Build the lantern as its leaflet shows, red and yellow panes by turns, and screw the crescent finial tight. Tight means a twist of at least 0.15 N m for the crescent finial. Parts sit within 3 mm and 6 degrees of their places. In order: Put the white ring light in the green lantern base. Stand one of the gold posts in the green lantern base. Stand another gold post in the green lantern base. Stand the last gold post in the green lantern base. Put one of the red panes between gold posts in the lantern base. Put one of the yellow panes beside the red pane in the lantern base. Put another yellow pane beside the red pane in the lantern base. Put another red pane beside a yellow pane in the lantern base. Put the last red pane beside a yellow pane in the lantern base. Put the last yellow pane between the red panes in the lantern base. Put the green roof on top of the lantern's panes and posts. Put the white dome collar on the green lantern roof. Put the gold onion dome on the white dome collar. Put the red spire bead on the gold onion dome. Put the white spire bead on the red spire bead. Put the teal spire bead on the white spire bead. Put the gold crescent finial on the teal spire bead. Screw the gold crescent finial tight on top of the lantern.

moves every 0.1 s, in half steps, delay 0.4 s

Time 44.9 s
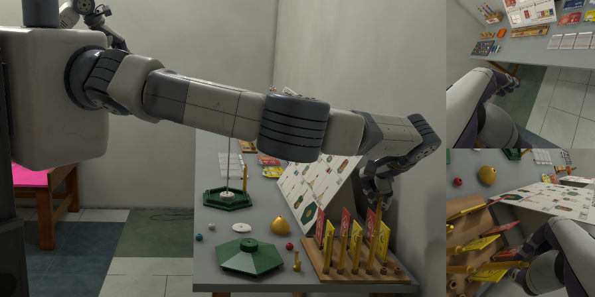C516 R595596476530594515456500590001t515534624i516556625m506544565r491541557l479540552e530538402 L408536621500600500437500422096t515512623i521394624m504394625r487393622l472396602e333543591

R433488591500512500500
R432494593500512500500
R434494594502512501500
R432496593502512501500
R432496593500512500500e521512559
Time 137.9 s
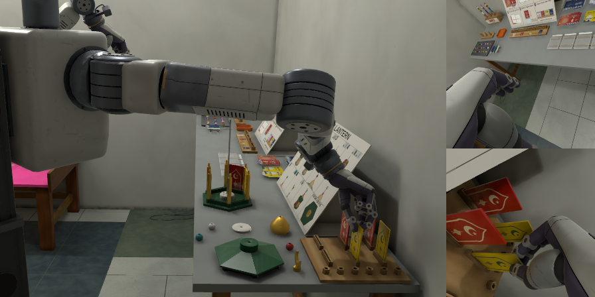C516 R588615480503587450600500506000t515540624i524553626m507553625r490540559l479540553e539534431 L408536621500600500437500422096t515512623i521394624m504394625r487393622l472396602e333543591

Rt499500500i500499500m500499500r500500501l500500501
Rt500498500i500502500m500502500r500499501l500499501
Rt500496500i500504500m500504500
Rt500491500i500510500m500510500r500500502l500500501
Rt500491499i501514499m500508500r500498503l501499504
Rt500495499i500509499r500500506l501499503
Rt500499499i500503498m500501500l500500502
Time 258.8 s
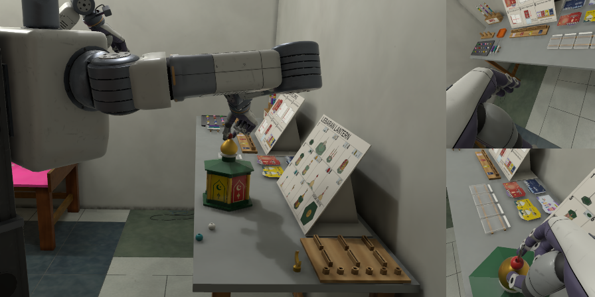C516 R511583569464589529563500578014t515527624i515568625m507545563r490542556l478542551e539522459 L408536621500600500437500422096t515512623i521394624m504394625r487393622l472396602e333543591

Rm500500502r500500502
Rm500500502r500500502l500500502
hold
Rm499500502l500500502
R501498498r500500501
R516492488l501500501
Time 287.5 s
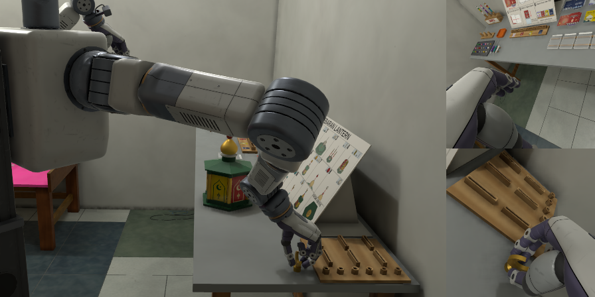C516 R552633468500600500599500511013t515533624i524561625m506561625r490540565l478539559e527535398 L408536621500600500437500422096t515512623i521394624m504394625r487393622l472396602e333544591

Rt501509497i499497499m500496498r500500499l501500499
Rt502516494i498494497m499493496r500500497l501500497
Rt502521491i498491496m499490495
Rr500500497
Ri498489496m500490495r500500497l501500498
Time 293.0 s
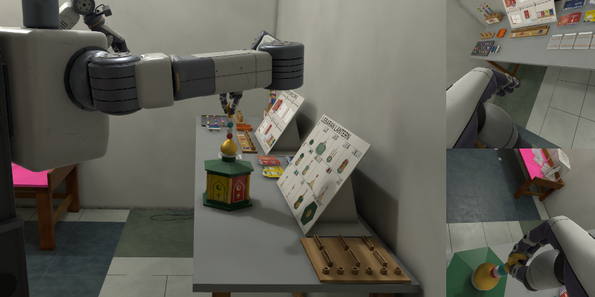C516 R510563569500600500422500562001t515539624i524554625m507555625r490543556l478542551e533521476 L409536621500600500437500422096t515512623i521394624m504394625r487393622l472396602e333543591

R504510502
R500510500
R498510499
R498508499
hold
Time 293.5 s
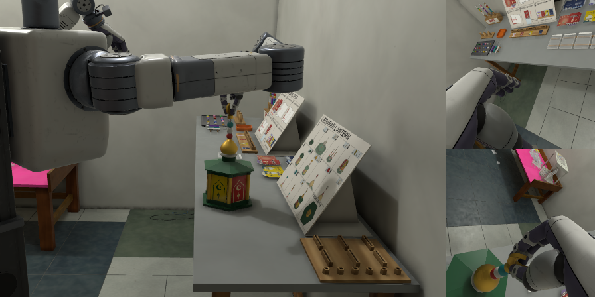C516 R510564569497600501422497562001t516539624i524555625m507555625r490543556l478542551e534523476 L408536621500600500437500422096t515512623i521394624m504394625r487393622l472396602e333543591

R500500500
hold
hold
hold
R498500499
hold
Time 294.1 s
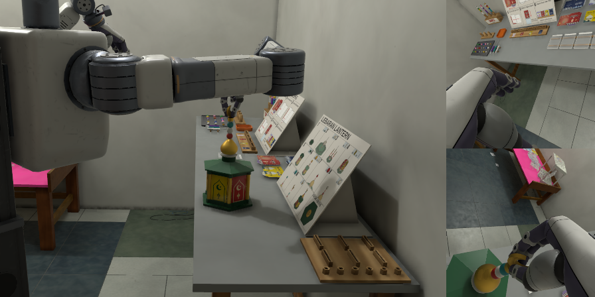C516 R510566570495600502422495562001t516539624i524554625m507554625r490543556l478542551e534525476 L408536621500600500437500422096t515512623i521394624m504394625r487393622l472396602e333543591

R498500499500512500500
R498500499497546501500
R500502500495580502500
R500502500495596502500
R498502499495598502500
R498502499495600502500
R498504499495600502500
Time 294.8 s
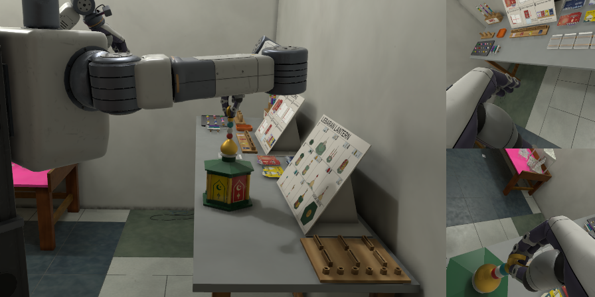C516 R511566570495600501436496577001t516539624i524554625m507554625r490543556l478542551e535524473 L409536621500600500437500422096t515512623i521394624m504394625r487393622l472396602e333543591

R498504499495600502500
R498504499495600502500
R498504499495600502500
R498504499495600502500
R499504502493598501500
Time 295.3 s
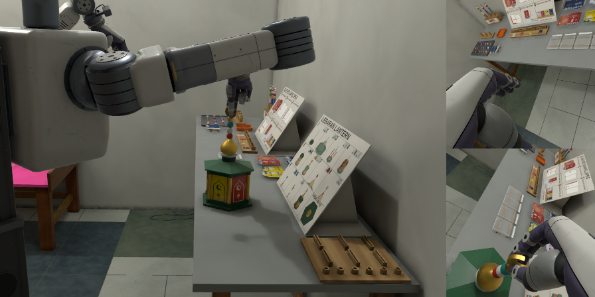C516 R511566570494600501509499600001t515539624i524554625m507555625r490543556l478542551e535510466 L408536621500600500437500422096t515512623i521394624m504394625r487393622l472396602e333543591

R499504502496572500500
R499502502496536498500
hold
hold
R500502500499500502500
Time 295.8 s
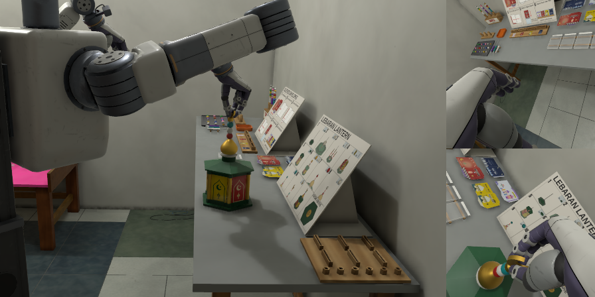C516 R511566569494600502581504558001t515538624i524554625m507555625r490543556l478542551e527502479 L408536621500600500437500422096t515512623i521394624m504394625r487393622l472396602e333543591

hold
R499502502500500500500t503513495i499495498m499493497e495490502 L504504497500502500500
R497500501498500495500t501503499i500499499m500498499e489486508 L517514486501506498500
R496500500495500493500t500499500i500502500m500502500 L533528472502510496500
R497500501492500502500t500496500i500503500m500504500 L549544460503516495500
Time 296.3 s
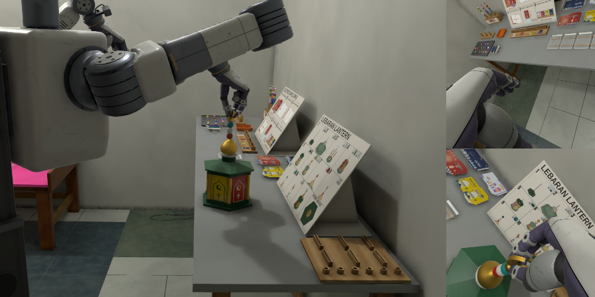C516 R511566569495600502590504544001t515538624i524553625m507555625r490543556l478542551e525501483 L408536621500600500437500422096t515512623i521394624m504394625r487393622l472396602e333543591

R501500503490500515500t500498500i500501500m500501500 L560556448504522493500
R505502503489500524500t500497500i500502500m500502500 L565560442502524492500
R507502504488500527500t500492500i500509500m500508500r500499502l500499501 L568560441502524492500
R506506506487500529500t500491500i499510500m500511500r500496504l500498504 L570560442504524493500
R506506510485500528500t500494500m499509500r500498506l500499503 L570562442504524493500
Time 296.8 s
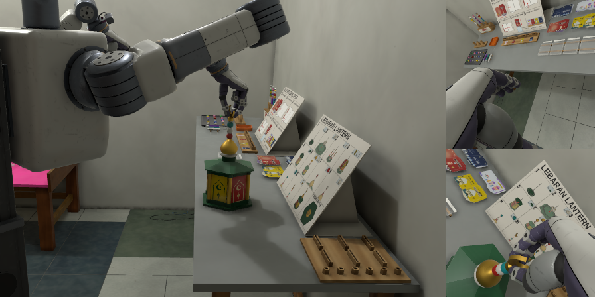C516 R510566570495600498590505544006t515536624i524557625m507558625r490543556l478542551e523499484 L416543614502600502430503428096t515512623i521394624m504394625r487393622l472396602e334547590

R508506515487500525500t500494500i500507500m499506500r500499503l501499505 L568564441502524492500
R507504522492496519500t500493500i500507500m499505500r500500502l501499504 L568562441502524492500
R512504529495488509500t500494500r500500502l501499504 L568560441504524493500
R517504532498482504500l500500502 L568560441504524493500
R522502527500480500500r500500502l500500502 L568562441502524492500
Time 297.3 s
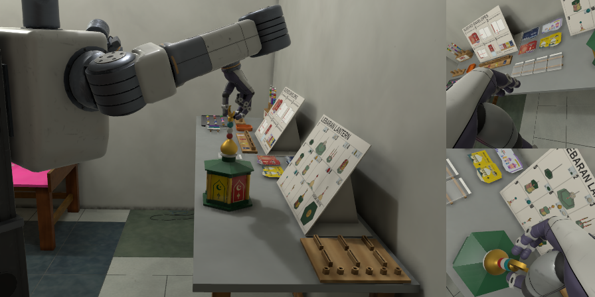C516 R511566570474596487586529542024t515527624i524566625m507568625r490540560l478540554e525505485 L432557601508600504418509443096t515512623i521394624m504394625r487393622l472396602e339557590

R527502517500480500500r500500502 L567562443502524492500
R529500504501478498500t500503500r500500502 L570562442505524491500
R529500493502478501500r500500502e510500485 L571562440505524491500
R520500479502478501500t499504500 L571562440504524493500
R511502472500478500500t498503500 L570560442504524493500
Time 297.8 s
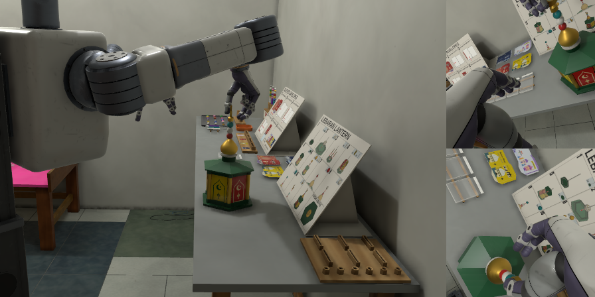C516 R514567577468592479577538551039t515518624i524573625m506573625r490541564l479539559e522509491 L451574584516599503408516465096t515512623i521394624m504394625r487393622l472396602e348569588

R494502469501476498500t497501500 L565560446504522493500
R481500472500476500500 L562556456502518492500
R469498481502478501500t498498500 L555552473500512496500
R463500494502478501500t499497500 L550548488501506498500
R462500507500478500500t500496500 L541542499501502498500
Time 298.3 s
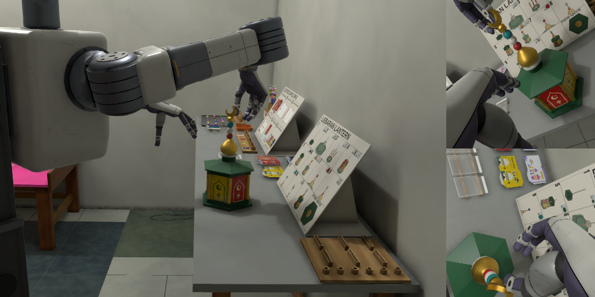C516 R519567574472592474567538564034t517523624i524573625m506573625r490540566l479539560e525510488 L468588571522597503404522483096t515512623i521394624m504394625r487393622l472396602e360581583

R464500517500478500500t501496500 L533538502
R471500530500478500500t502497500 L517532502
R481500535500478500500t503499500 L506524501
R497500535500480500500t504500500 L500514500
R506502531500482500500t503502500 L500506500
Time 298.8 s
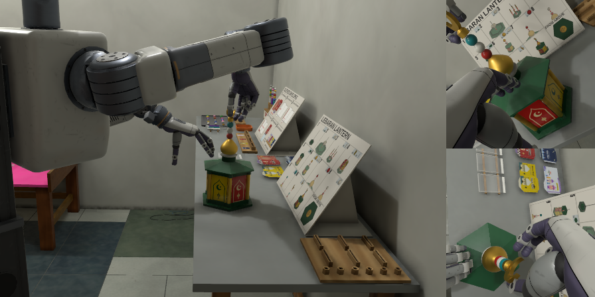C516 R512567571478592469551538577036t512521624i524573625m506573625r490540566l479539560e527510485 L483603564525597502404526493096t515512623i521394624m504394625r487393622l472396602e369588577

R508502518500488500500t502503500
Rt501504500
Rt500505500
hold
Rt499504500 Lm500502501
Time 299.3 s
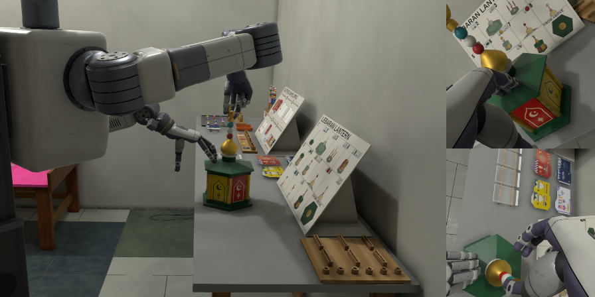C516 R510567579484592465537538585040t516517624i524573625m506573625r490540566l479539560e523513492 L484607564526596502404526493096t515512623i521394624m504393625r487393622l472396602e370590576

L500504500
Rt498503500 L499508502
L499512502
L499512502
Rt498502499 L500512500m500504501
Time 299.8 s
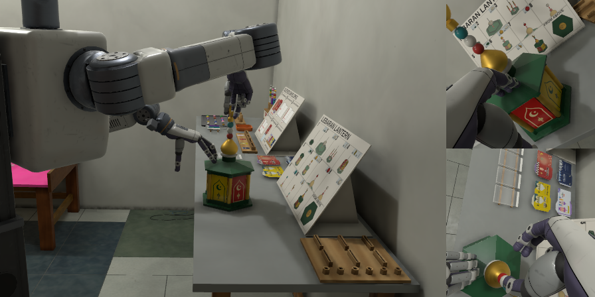C516 R510567579485593465536538585037t517520625i524573625m506573625r490540566l479539560e522513493 L484607564526596502404526493096t515512623i521394624m504393625r487393622l472396602e370590576

Rt498502499
Rt497501499 L502512501m500505501
Lm500506501
hold
hold
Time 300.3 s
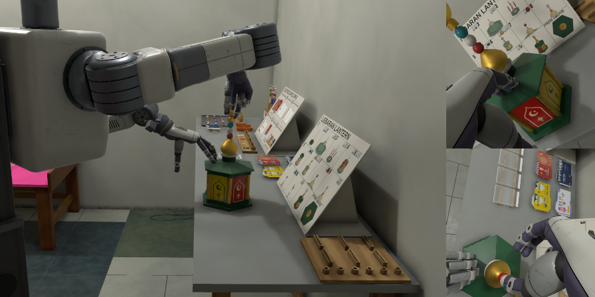C516 R510567579485593465536538585036t516522624i524573625m506573625r490540566l479539560e522513493 L484607564528596502404528493096t515512623i521394624m504391625r487393622l472396602e369590575

R511500506500494500500t498500500e497496501 L500514500m500507502
R520500509500484500500e496500507
R527500505500478500500t498500500 L497516501
R530502495500478500500 L500516500m500508502
R525504484500478500500 L500518500m500509502
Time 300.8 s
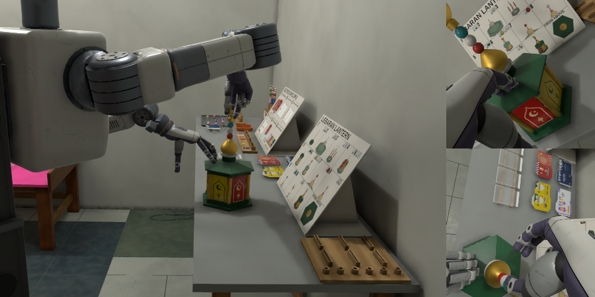C516 R510567579485593465536538585036t515522624i524573625m506573625r490540566l479539560e522513493 L484607564528596502404528493096t515512623i521394624m504392624r487393622l472396602e369590575

R514502474501478503500t497499500 Lm500510502
R499502468501476503500t498498500 Lm500510502
R489502469500476500500t499497500 Lm500511503
R477502476500478500500t500496501 L500518500m500511503
R466502487500478500500t501496501 Lm500512503
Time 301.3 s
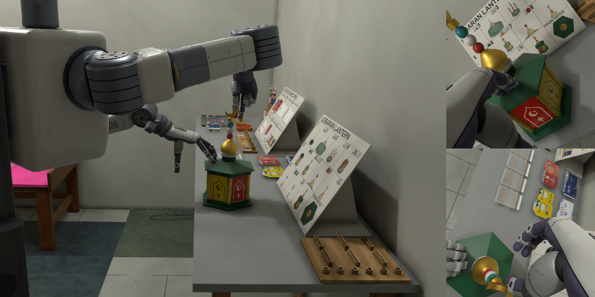C516 R515567578492593463520538590034t514523624i524573625m506573625r490540566l479539560e523514492 L484607564529596502405529494096t515512623i521394624m504391624r487393622l472396602e368590575

R462502498500478500500t502496501
R463502510500478500500t503498500e491496513
R471500521499478502500t504499500e484498525 L499520502m501513503
R479500530499478502500t504501500e480504533
R491502534500478500500e479508534 Lm501514503
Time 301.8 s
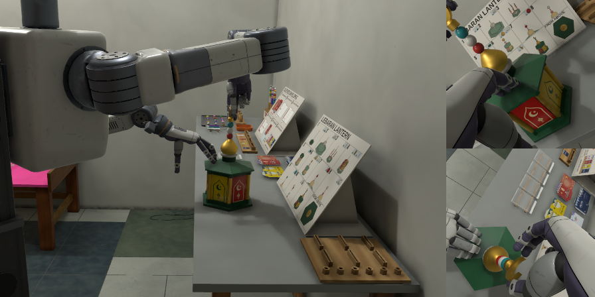C516 R510567571499593463501537593037t512520624i524573625m506573625r490540566l479539560e527515486 L484607564530596503405530494096t515512623i521394624m504391625r487393622l472396602e368591575

R502502535500478500500t502504500e479508532
R515504526500478500500 Lm501515502
R524504519500478500500t500505499
R528504506500478500500t499505499 Lm500516502
R531502494500478500500t497504499
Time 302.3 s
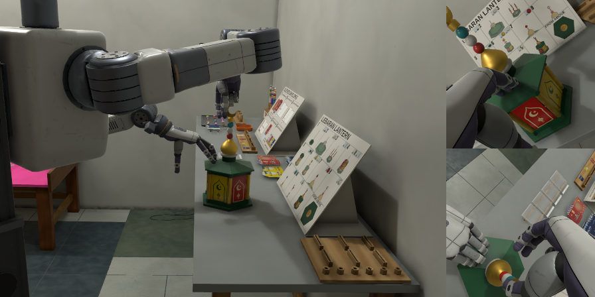C516 R505567577506593463483538591041t516517625i524573625m506573625r490540566l479539560e523515492 L484607564530595503405530494096t515512623i521394624m504391625r487393622l472396602e368591574

R527504480500478500500t496502500
R521504470500478500500t495499500
R506504464499478502500t497497501 Lm500516503
R492504464499478502500t498495501
R479502471500478500500t500495501
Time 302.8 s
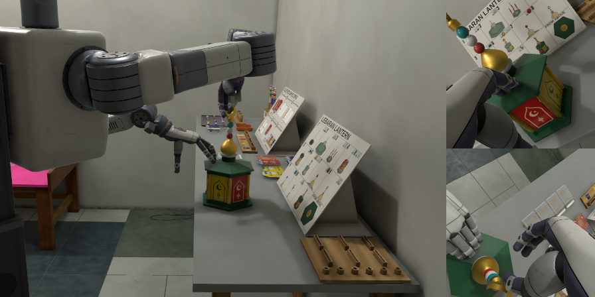C516 R510567579514593465466537586033t518525624i524573625m506573625r490540566l479539560e521517496 L484607565530595503405530494096t515512623i521394624m504393625r487393622l472396602e368591574

R470502479500478500500t502496500e509496484
R466502491499480502500t503497500e500494496
R464502503499480502500t504499500
R468502517500478500500
R477502526500478500500t503502500
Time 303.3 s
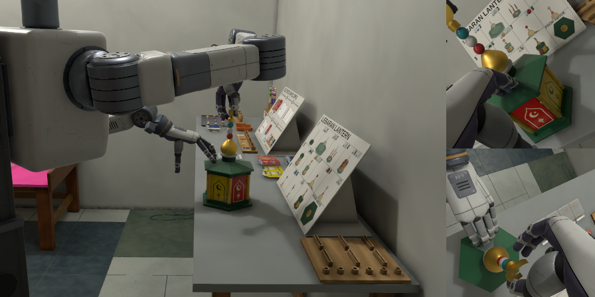C516 R510567572520593468451538579036t512522624i524573625m506573625r490540566l479539560e526519490 L484607564530595503405530494096t515512623i521394624m504394625r487393622l472396602e368591575

R489502528500478500500t502503500
R500502530500478500500t501504500
R514502525500478500500t500505500
R524502519500478500500t498505500
R533502506500478500500
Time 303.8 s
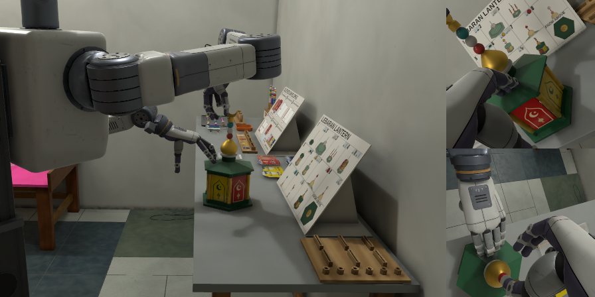C516 R501567573526593473435537567040t516517625i524573625m506573625r490540566l479539560e524518493 L484607564530595503405530494096t515512623i521394624m504393625r487393622l472396602e368591575

R533504493499478502500t496501499
R531504480499478502500t496498499
R522504471500478500500
R510504465500478500500t499495500
R498504462500478500500t501495501e521498473
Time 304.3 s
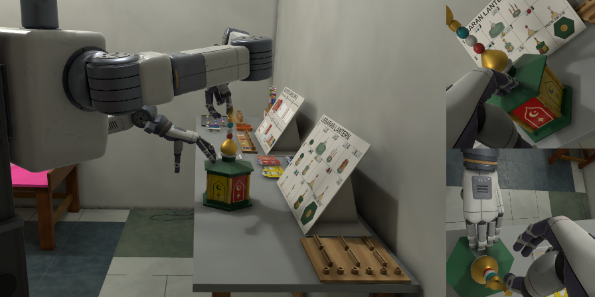C516 R505567577531593479424537553033t517525625i524573625m506573625r490540566l479539560e520520498 L484607564530595503405530494096t515512623i521394624m504393625r487393622l472396602e368591575

R486502467499478502500t502496501e517496473 Lm500515502
R477500474499478502500t503497501
R486500488502486505500t504499501
R504498500503494511500t504501500
R519498508506500519500t504503500
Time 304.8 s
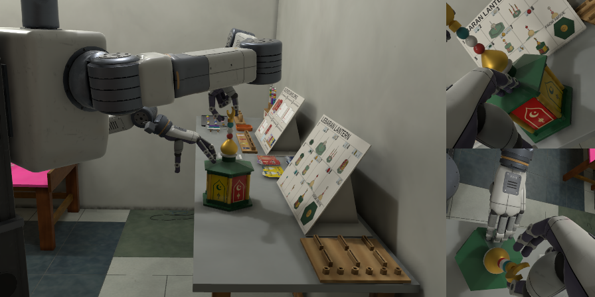C516 R508568570534593485415537538036t512521624i524573625m506573625r490540566l479539560e524521492 L484607564530595503405530494096t515512623i521394624m504394625r487393622l472396602e368591575

R521496511508500527500t502506500i500497500m500498500
R521496511511500531500t500506499i500498500
R520496509511500531500t499503500m500498500
R515500506507500522500t499505499i500498500m500497499l500500499 Lm501514502
Rt499500500i500499500m500499500l501500500
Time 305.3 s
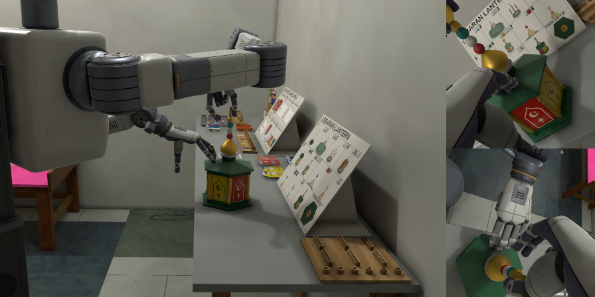C516 R506567568528595490409530530039t516519625i524573625m506573625r490540566l479539560e526522489 L484607564530595503405530494096t515512623i521394624m504394625r487393622l472396602e368591575

Lm501513502
Ri500501500
Lm500513502
hold
Lm500513502
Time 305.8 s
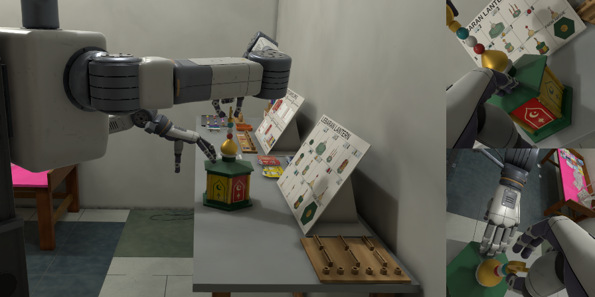C516 R509566569508600497405509531029t515525624i524570625m506570625r490540566l479539560e528528487 L484607564530595503405530494096t515512623i521394624m504395625r487393622l472396602e368591575

R503502504
hold
R503504504 Lm500512502
hold
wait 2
R508500502503500511500t500501500
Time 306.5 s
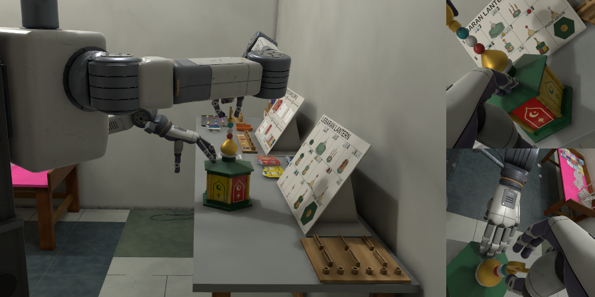C516 R509566569509600497405509531031t515524624i524571625m506570625r490540566l479539560e528528487 L484607564530595503405530494096t515512623i521394624m504394625r487393622l472396602e368591575

R512498502506500519500t500506499i500498500m500497499r500500499l500500499
R513500500505502516500t500504500i500496500m500495500r500499500l499500500
R509502500t500504500i500496500
Ri500496500r500500501
Rt500505499m500498499r500501500l501500500
